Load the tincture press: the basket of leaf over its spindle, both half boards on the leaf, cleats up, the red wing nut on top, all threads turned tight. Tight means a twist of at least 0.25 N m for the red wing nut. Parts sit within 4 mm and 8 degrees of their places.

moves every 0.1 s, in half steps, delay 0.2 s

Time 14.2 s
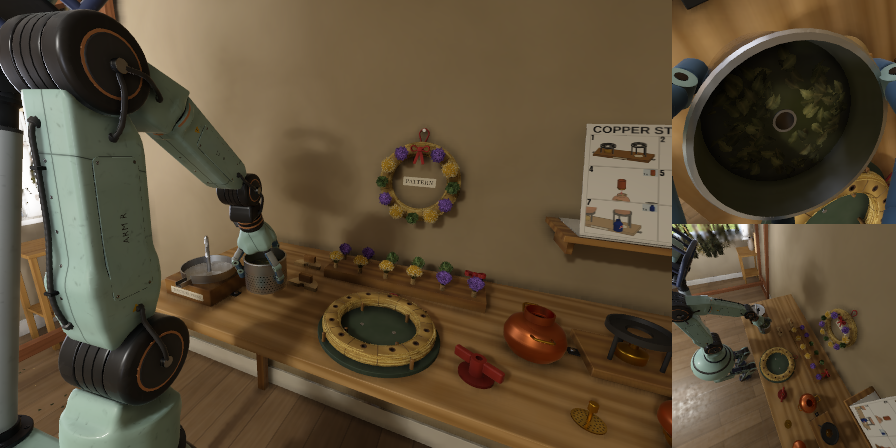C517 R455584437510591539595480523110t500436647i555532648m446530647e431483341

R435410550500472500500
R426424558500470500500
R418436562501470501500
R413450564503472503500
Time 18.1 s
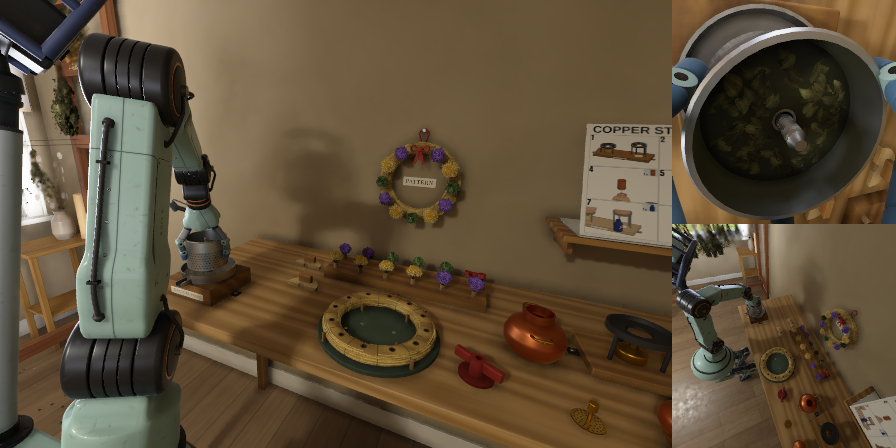C517 R409581454491594534573483566110t500435647i556531648m446529647e436485358

R499510499t498531498
Rt498532498i476485501
Rt498531498m539475492
R500502500t498531498
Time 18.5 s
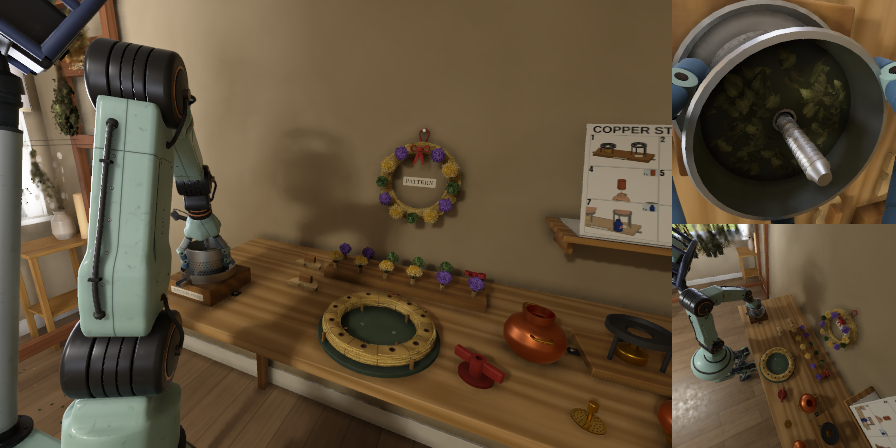C517 R409587454491594534573483566110t500435647i556531648m446529647e436485360

R500504500t499523500i482489501m530480496
Rt499508501i494496502m510493501
R500502500t500499500i501500500m499501500
R500500500t500497500i502501501m497502500
R500498500t500496500i503502501m496502500
R500496500t500483499i511507500m485510500
R499496499t500487500i512508499
R499494499t500493500i508505499
R500492500t500498500i502502499
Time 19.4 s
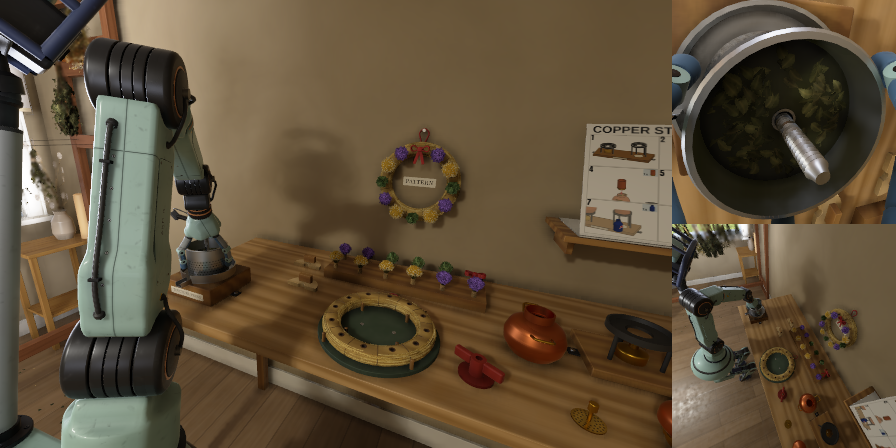C517 R409586454491593534573483566128t500426647i564536648m439534648e436485360

Rt500499500
hold
hold
R500478500t500513500i490494500m510495500
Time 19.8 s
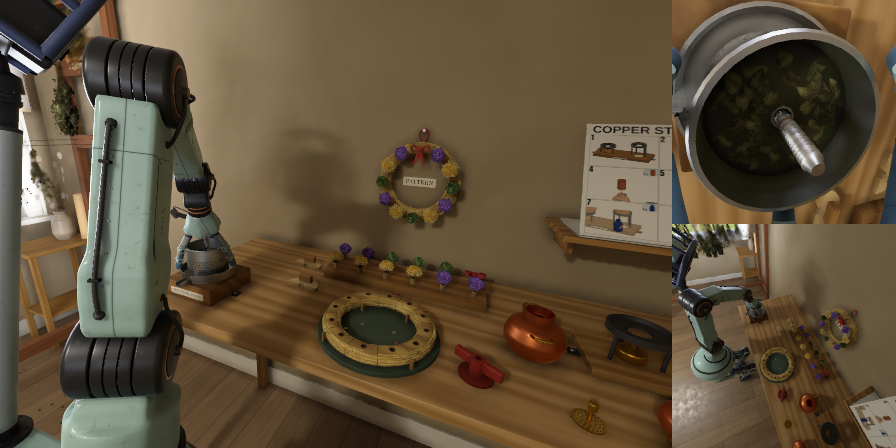C517 R409585454491593534573483566142t500417647i571541647m429541647e436485359

R500454500
R503424500500502500500i491495499m508495499
R510404505500504500500t500506499i492495499m508496499
R527404516501508499500t500506499i491495499m509495499
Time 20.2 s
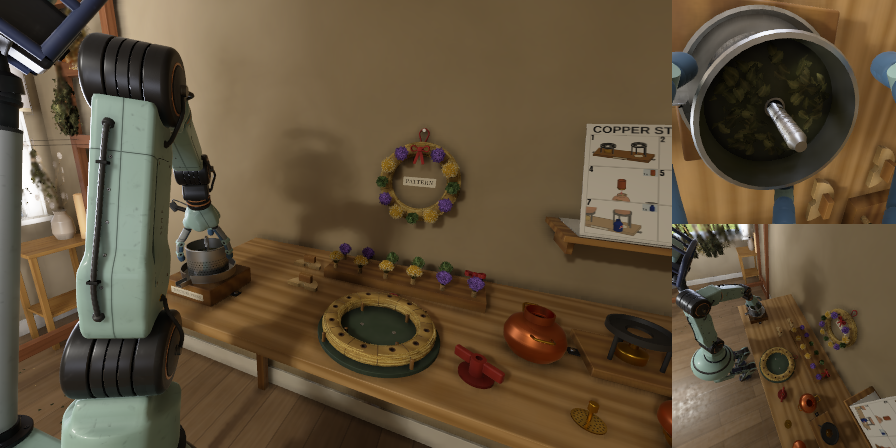C517 R409578454491593534573483566126t500429647i562536647m438536647e437485357

R552418529504514499500t500506500i490494500m510495500
R577454541507522499500t500506500i496497500m509495500
R593490551511526498500t500507500i495497500m504497500
R597520555511528498500t500508500m503498500
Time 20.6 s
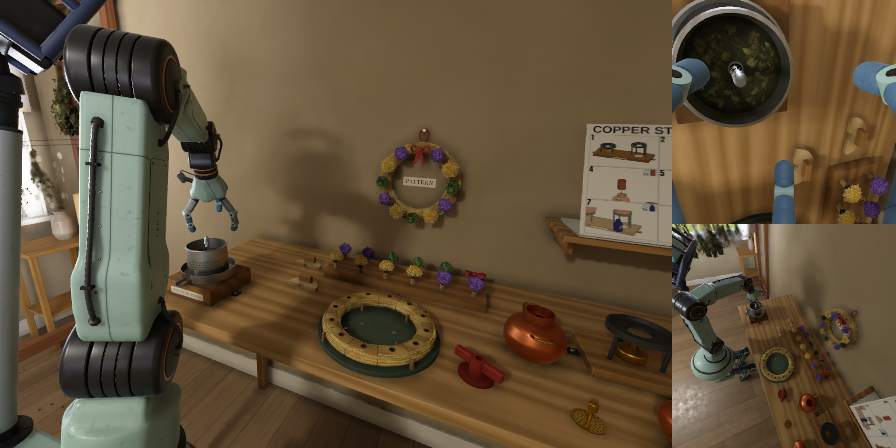C517 R417559459494593537578481559105t500436647i551529647m449530647e438484352

R596538554513530499500t500499500i494497500m505497500
R593550551514530498500t500508500i482490498m518490498
R592556549516530500500t500502500i499500500m499500500
R588562548517530501500t500503500i504503500m495503500
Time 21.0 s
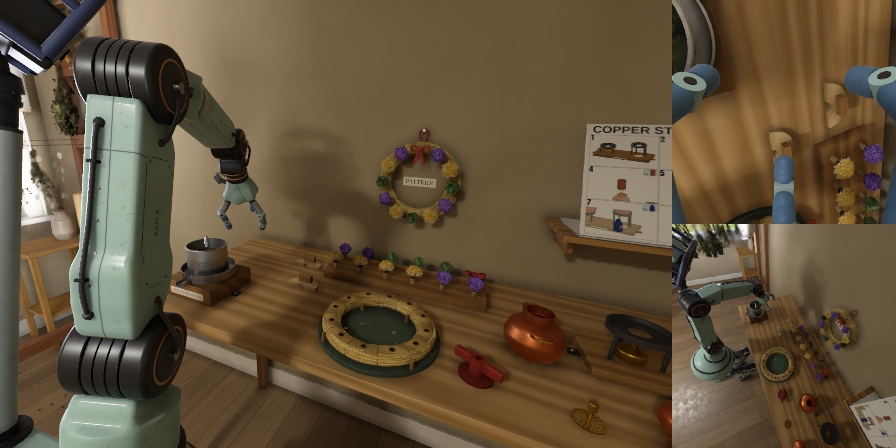C517 R438564471503589545589477540093t500442647i546526646m455526647e436485358

R586566546517528501500t500499500
R586570546517526501500i504502500
R585572545515524502500
R581570543513520502500
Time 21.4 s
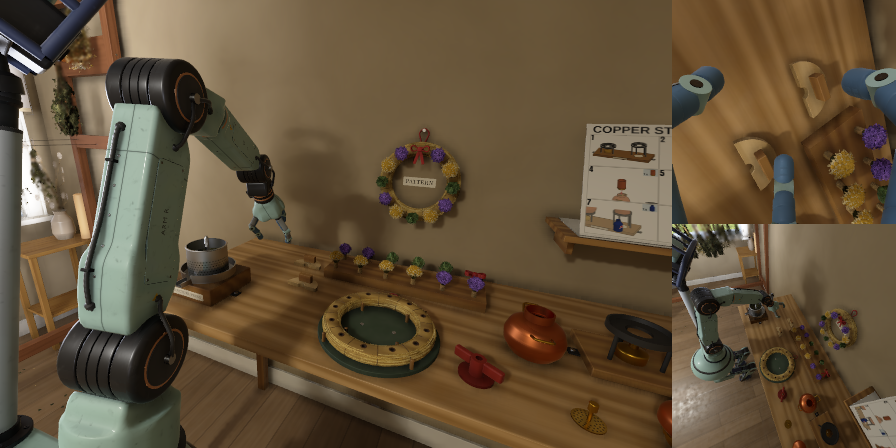C517 R457576481512584553595475518091t500446647i546527646m454527646e437487369

R571564538508514501500
R554552527
R536536519504502499500
R516516509
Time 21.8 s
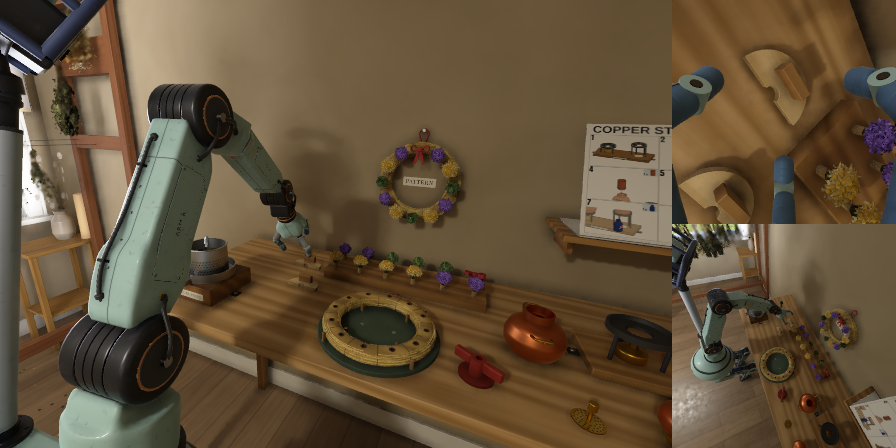C517 R473590490517580557597476504092t500446647i547527646m453527646e442493382

R506506500
hold
hold
R504496510493500501500t500506500i495497500m505497500
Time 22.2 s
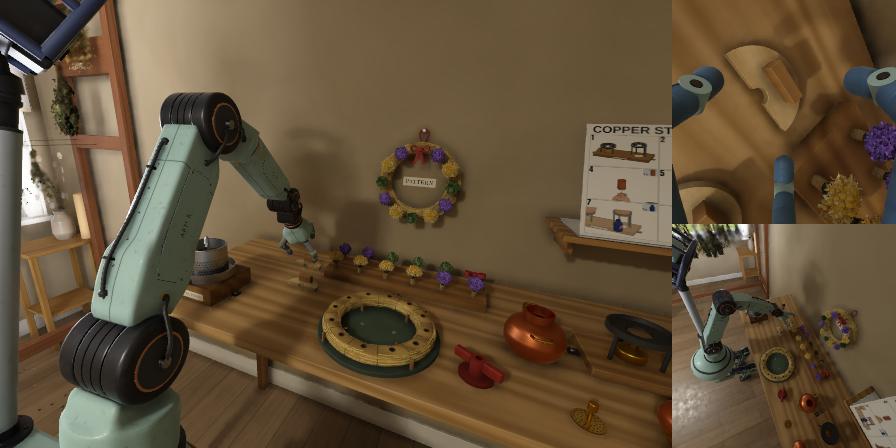C517 R476593492518579558597476503092t500446647i547527646m453527646e444496386

R505492517487500503500t500512500i489494500m511494500
R506492519484500506500t500512500i489494500m511494500
R505496514481500506500t500512500i490494500m510494500
R505496514480500504500t500512500i490494500m510494500
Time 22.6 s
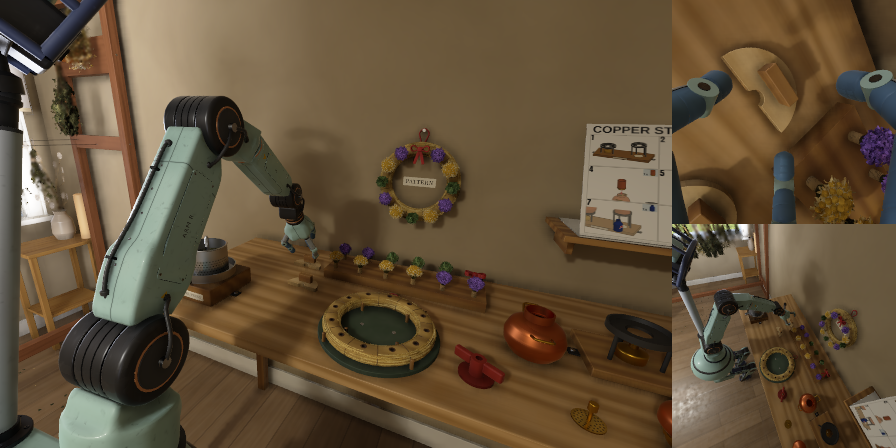C517 R477592494516583553597478504076t500454647i540523646m460523646e445497388

R505500514478500506500t500511500i490494500m510494500
R506502513480500507500t500507498i491495498m509495498
R505502512480500507500t500503500i497498500m503498500
R503504513480500507500t500508498i492495498m508495498
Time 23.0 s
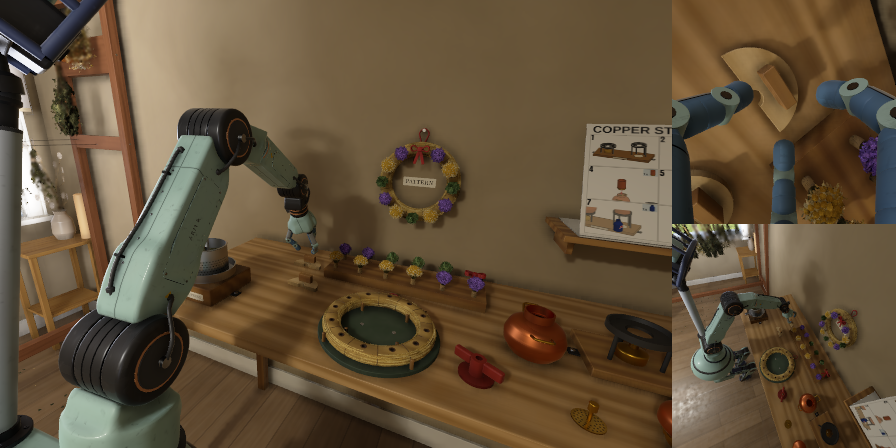C517 R478592497513591540598483508049t500468647i528516646m471517646e447502394

R502508511480500507500t500516495i483490493m517490493
R504510510480500507500t500499501i501501501m499501501
R504510507480500507500
R502512506480500504500
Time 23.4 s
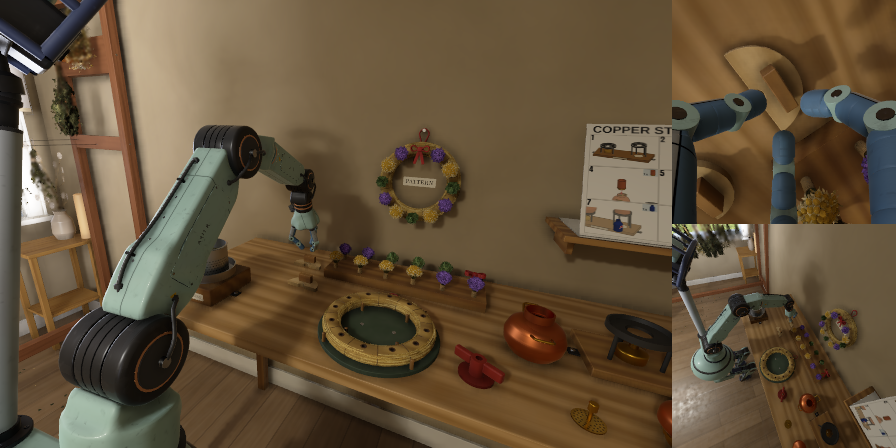C517 R478593499508596525599489510022t500480643i516509642m484509642e449509402

R502512506480500504500
R502514506480500507500
R502516506480500507500
R501524504486500505500
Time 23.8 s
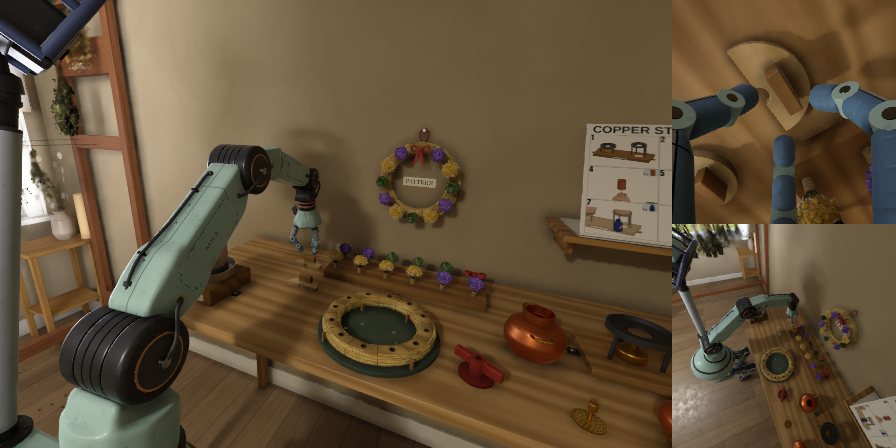C517 R479596500504599510599495511042t500471647i525515647m474515647e452518410

R500532503490500504500
R500534500
R500532500
R500520500
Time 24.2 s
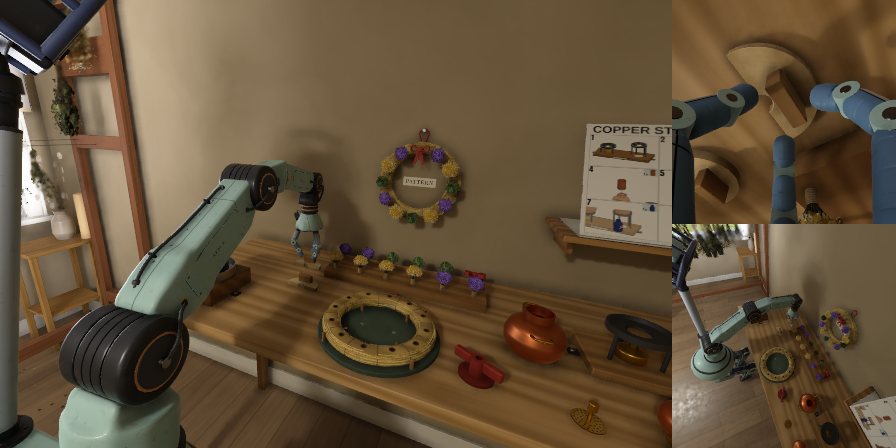C517 R479601501500600500599500512043t500471647i526515647m474515647e454529417

hold
hold
hold
Rt500510500i493496502m509495500
Ri488493497
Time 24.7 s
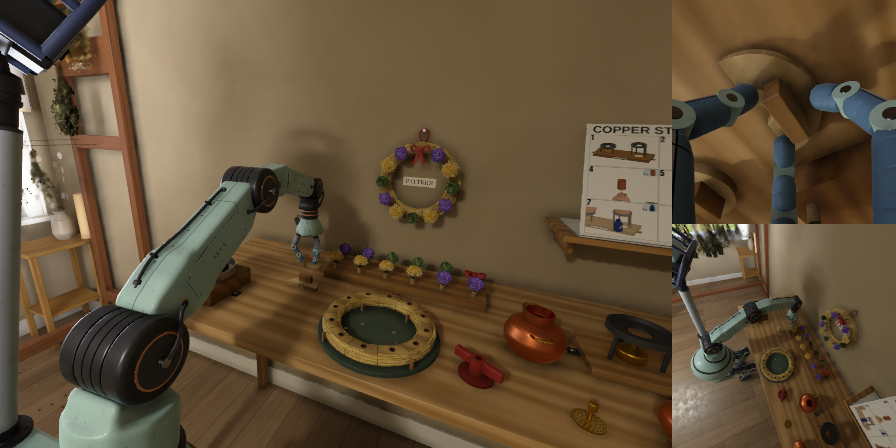C517 R479605501500600500599500511043t500471647i526515647m474515647e454530418

Ri487492496m508495500
Ri486492495
Ri488493496
Rt500502499i488493494m503499499
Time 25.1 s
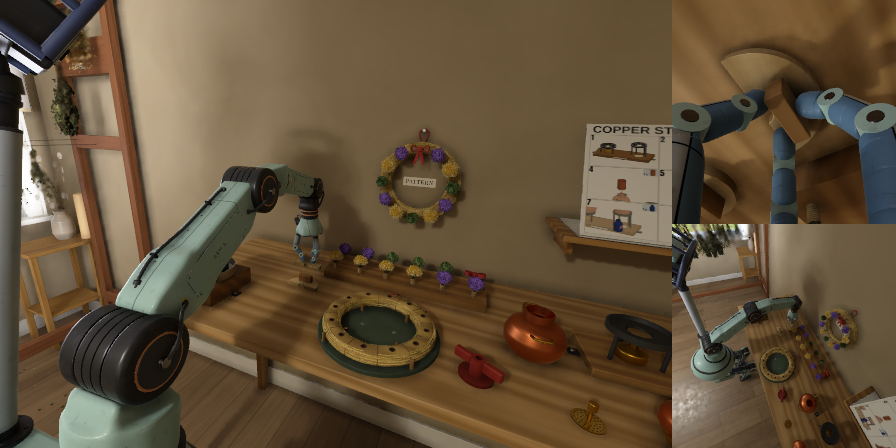C517 R479605501500600500599500511022t500480647i515509645m482510647e454530418

Rt500503498i487492492m505500498
Rt500505498m508501498
Rt500506497m510502497
Rt500507497m512504497
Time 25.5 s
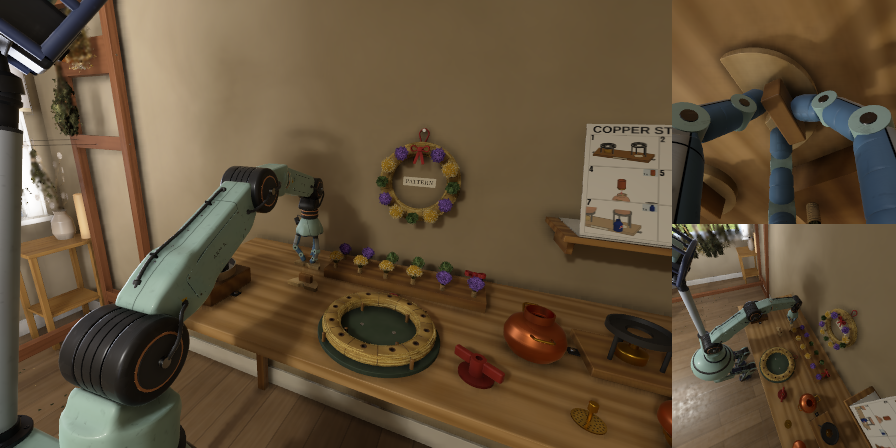C517 R479605501500600500599500511021t500479647i512507644m481508647e454530418

Rt500508496m514505496
hold
R500496500
R499478499
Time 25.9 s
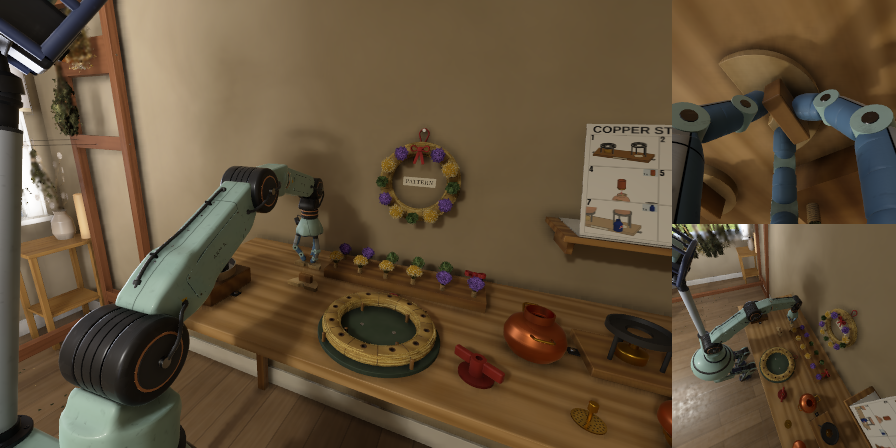C517 R479605501500600500599500511020t500481646i514508645m484511647e454530418

R496454498
R481426490497500500500
R462408478496500501500
R440404468493500504500
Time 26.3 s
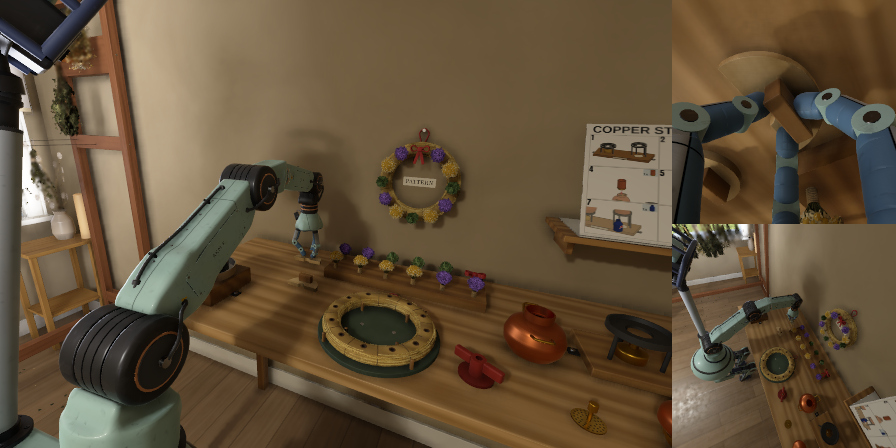C517 R478598500500600500599500511020t500482645i515508645m485512647e454529418

R423410459488498505500
R412420452486498505500
R407428449486498505500
R403436447485498508500
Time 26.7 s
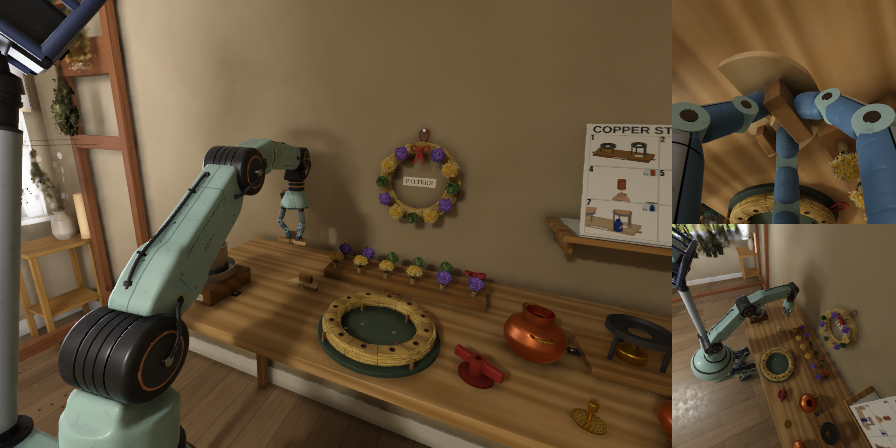C517 R465578492498600494599503512020t500482645i515508645m485512647e448519412

R400442444485498508500
R397450444484498506500
R393456443484498506500
R390466440485498508500
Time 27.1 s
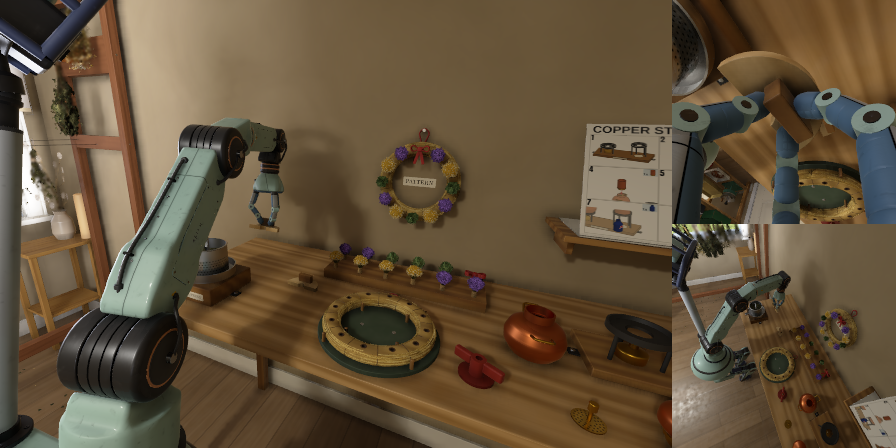C517 R444565480494599484599508513020t500482645i515508645m485512647e440509405

R390476440487498506500
R400496444490500506500
R418516455493500504500
R451530474
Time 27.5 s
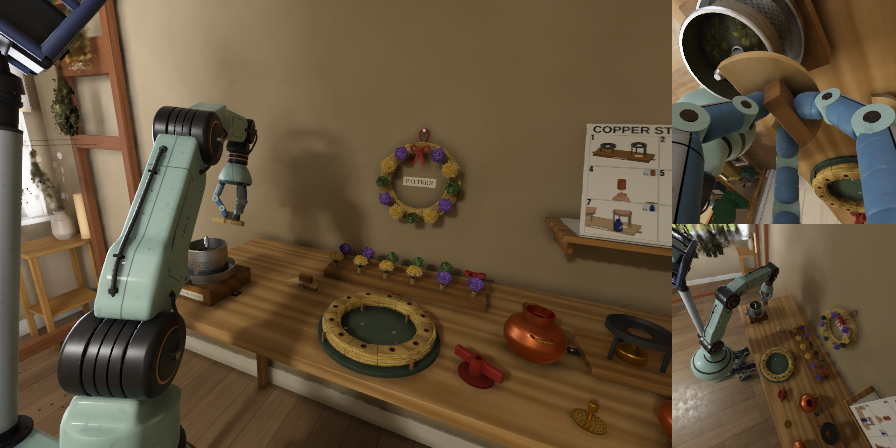C517 R421558467491596475598512514020t500482645i515508645m485512647e433502397

R479536489
R495524497
hold
hold
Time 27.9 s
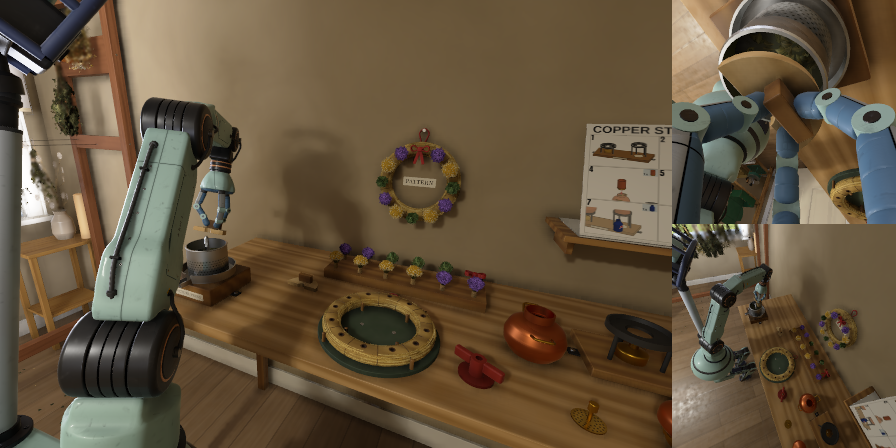C517 R412564461490596472598514513020t500482645i515508645m485512647e430499393

hold
R497508497503506495500
R493514495506512489500
R492518494505508490500
R496524496503502495500
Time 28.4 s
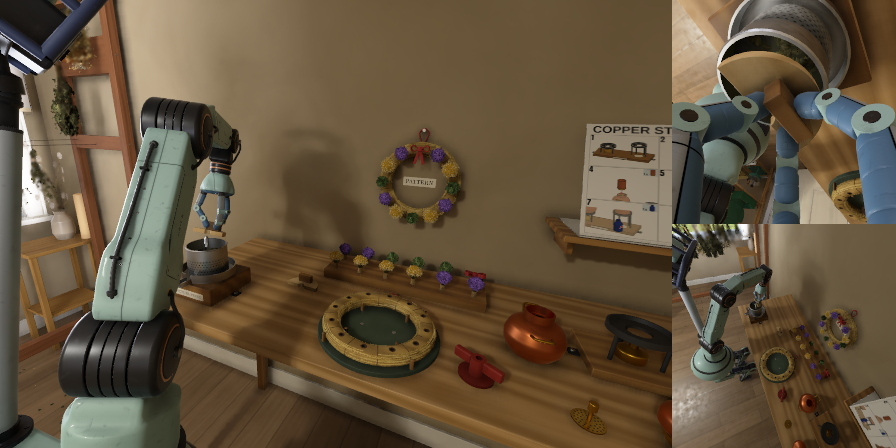C517 R412565461491596473599512512020t500482645i515508645m485512647e430498392

R499526496504500499500
R500522497504500499500
R500514497509500498500
R499512499512500495500
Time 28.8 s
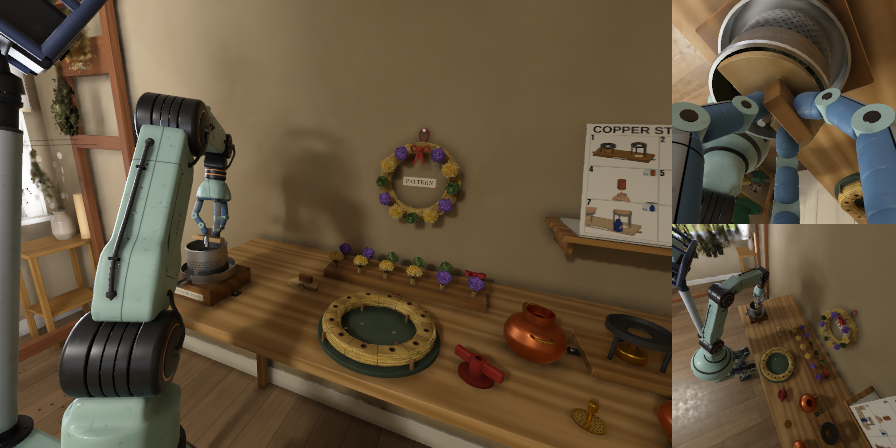C517 R411570460495597477599508508020t500482645i515508645m485512647e430497390

R499510499516500494500
R497510497519500494500
R498510494520500493500
R498510494519500491500
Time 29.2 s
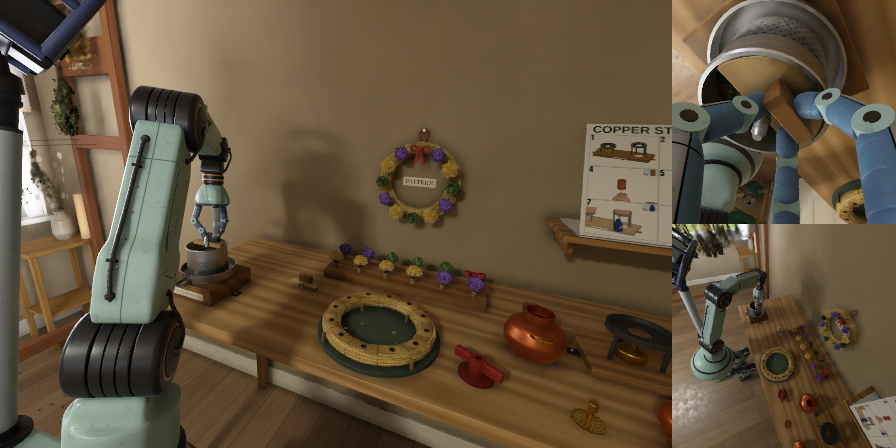C517 R411573460498599485600504509020t500482645i515508645m485512647e430495386

R498510494519500491500
R498508494520498493500
R497506497516496494500
R497508497512496495500
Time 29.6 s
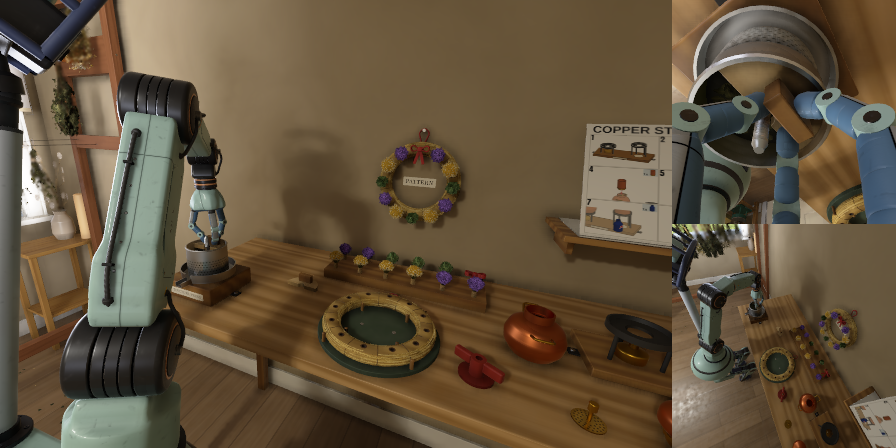C517 R410576459503600499600497509020t500482645i515508645m485512647e431491379

hold
R500502500503500500500
R500502500
hold
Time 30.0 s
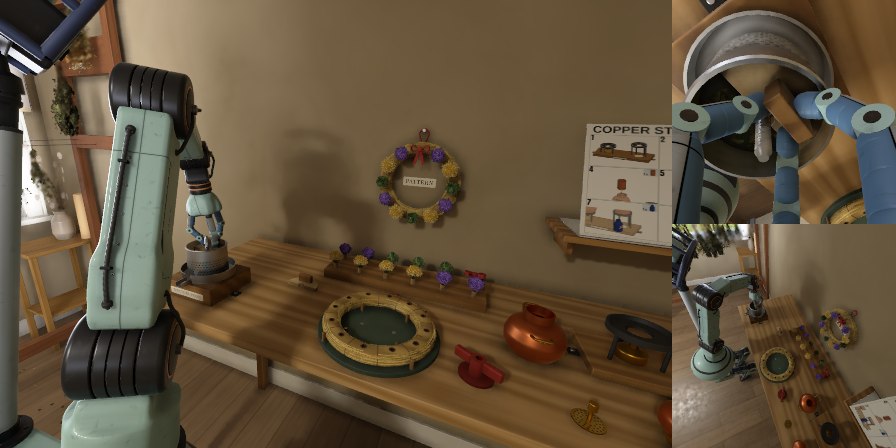C517 R410577459507599509599493510020t500482645i515508645m485512647e431489375

R500500500
hold
Rt500499501i489494494m499498500
Ri496498498m500499500
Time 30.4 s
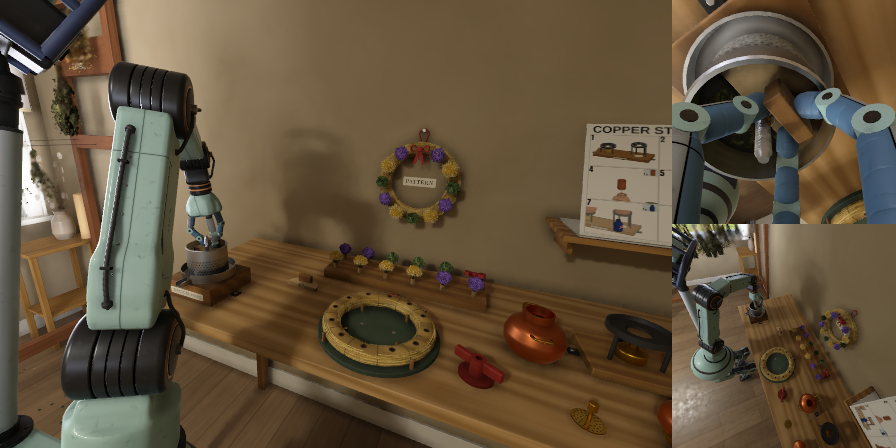C517 R410577459506599509599493510020t500482645i515508645m485512647e431489374

Rt500499500i501501500m500501500
Rt500498499i503502500m499503500
Ri502501500
hold
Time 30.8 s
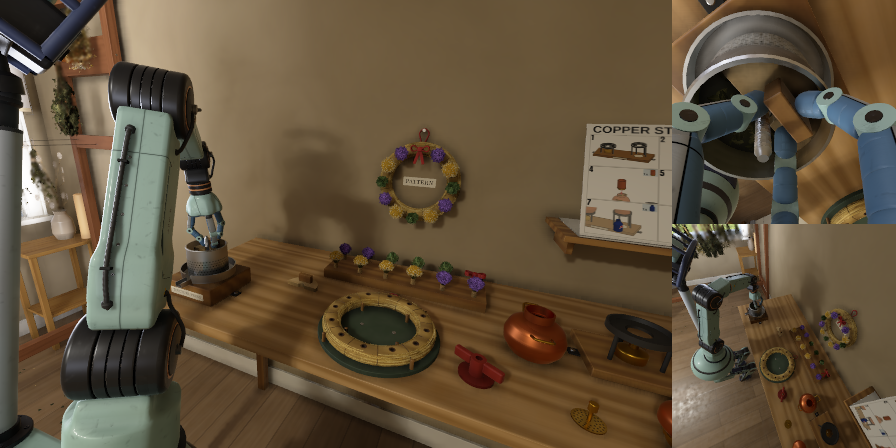C517 R410577459506599509599493510023t500480646i517509646m484512647e432489374

hold
R500494500t500501500
R500486500
R500476500
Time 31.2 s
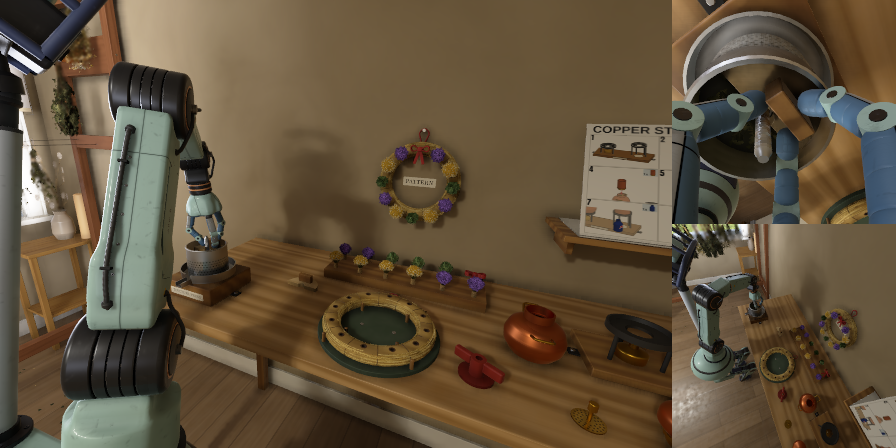C517 R410577459506599509599493510026t500479645i518510646m482514647e431489374

R500470500
R500480500m499501500
R500494500t500498501i501501501m498499500
Ri502501501
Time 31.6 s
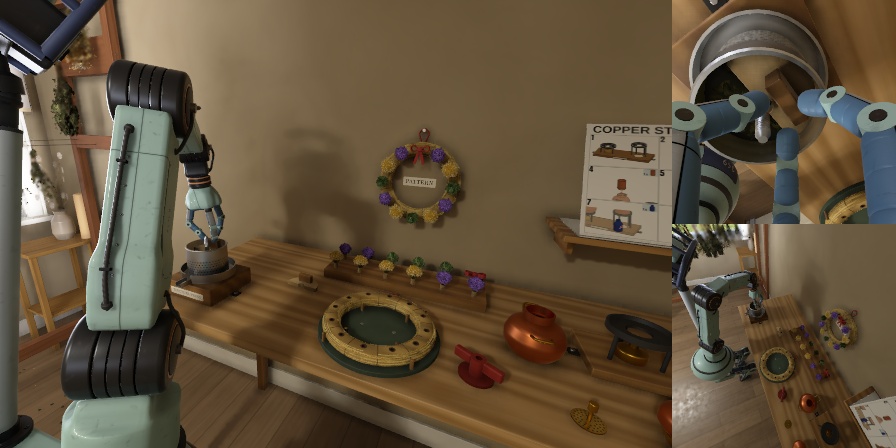C517 R410572459506599509599493510026t500480645i518510646m482514647e432489373

R500500500t500498501
R500496500t500493500i506504500m495501499
R504480499t500492500i507504500m493502499
R513466499501500499500m494502500
R540468500504502499500i503502500
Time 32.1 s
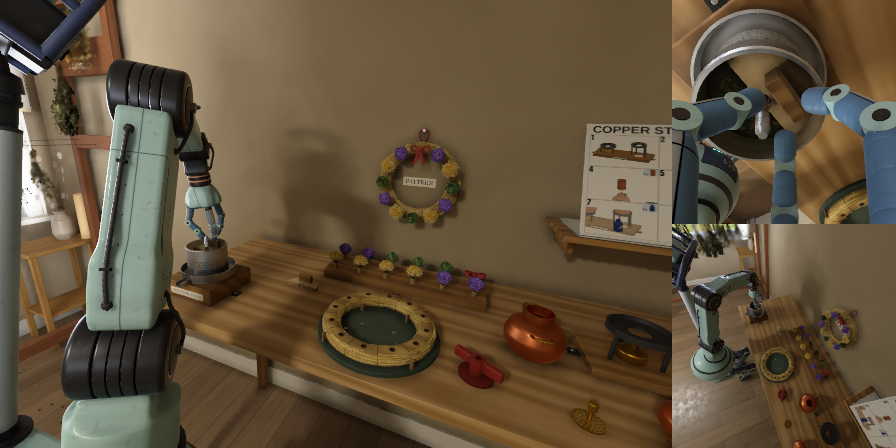C517 R410571459506599509599493510034t500474646i522512646m479513646e432489373

R570482497507502496500
R594508494514502495500
R605528495519502494500
R607542494522504491500
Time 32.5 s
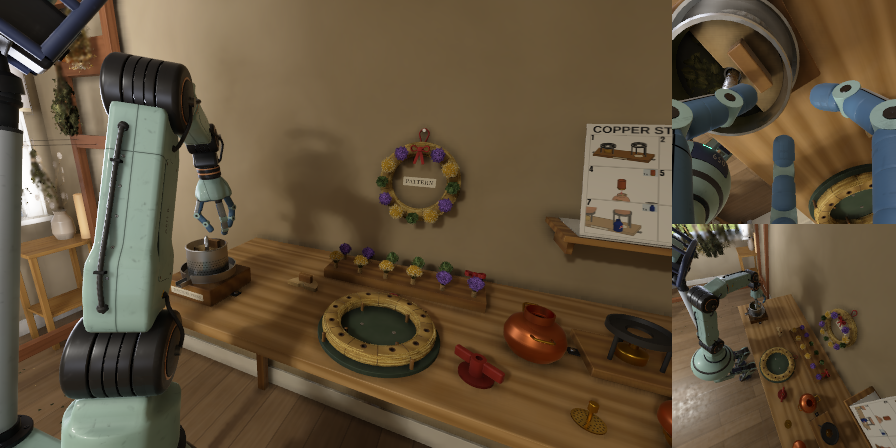C517 R421566459508599514599491509043t500470646i526515646m474515647e434487369

R604548493525504492500
R601552493525502492500
R601556493525504492500
R599560495525504492500
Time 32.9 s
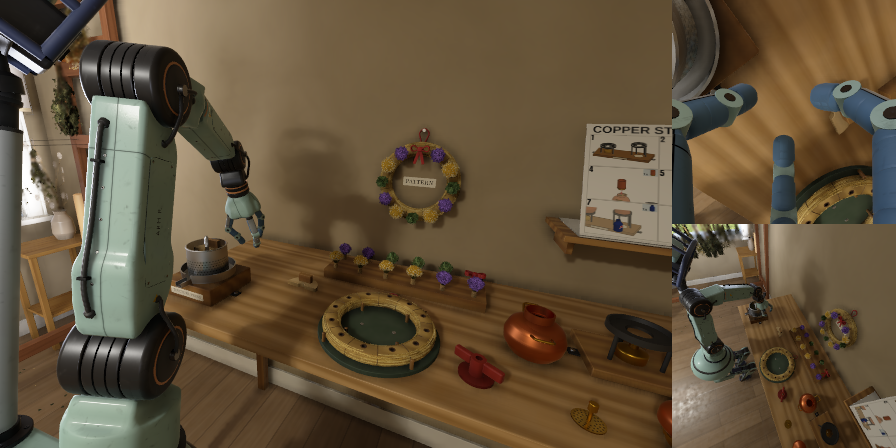C517 R444575458513595529599485505043t500470646i526515646m474515647e436485360

R598562496523502493500
R592560496519502494500
R584556495512502495500
R564542497507502496500
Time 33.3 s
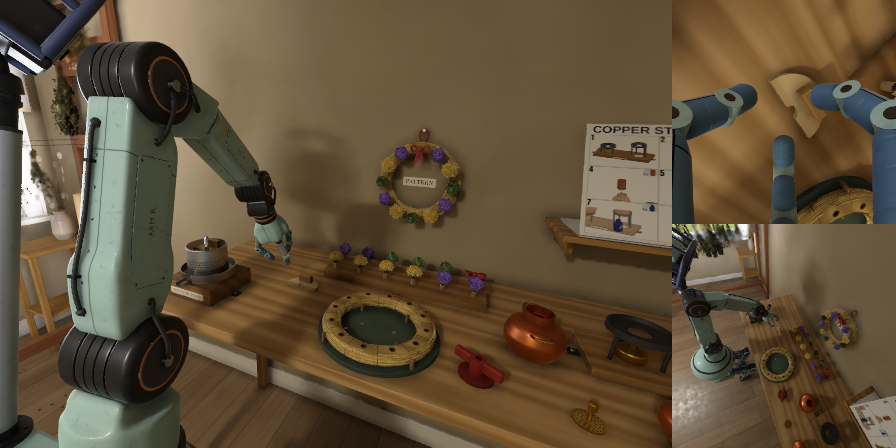C517 R465588458518588545598481500043t500470646i526515646m474515647e436485359

R543528497
R520514498
hold
R503500500
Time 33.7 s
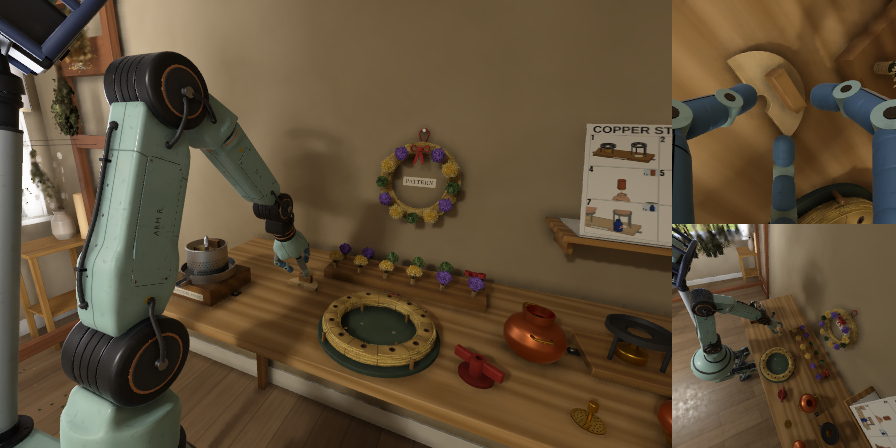C517 R477596458519585548598479498043t500470646i526515646m474515647e438487366

hold
R500500500
R499500501
R502492506493500504500
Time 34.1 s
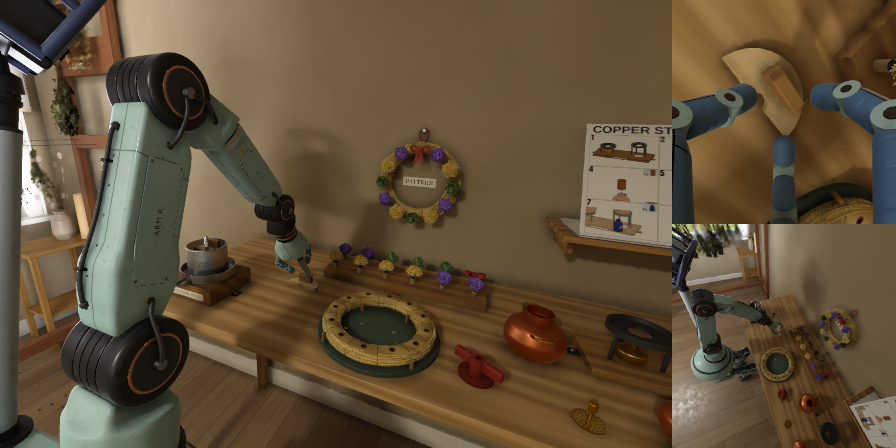C517 R477596458520585548598479498043t500470646i526515646m474515647e439487366

R506486513483500507500
R511490522467500514500
R511500525455500519500
R510512520451498520500
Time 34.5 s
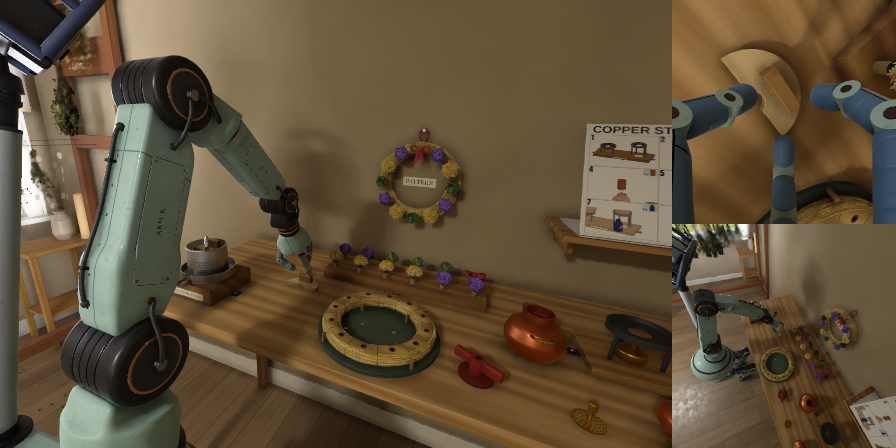C517 R478594459516590540598482500043t500470646i526515646m474515647e439487368

R508522515453498520500
R504530507465500515500
R501536504477500510500
R500536500
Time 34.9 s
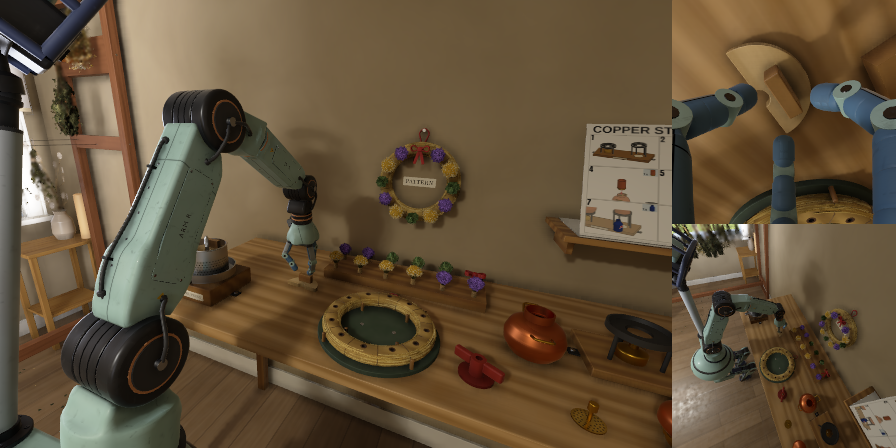C517 R479597462503600507600497504043t500470646i526515646m474515647e447495384

R500534500
R499520499500500500500
R499508499
hold
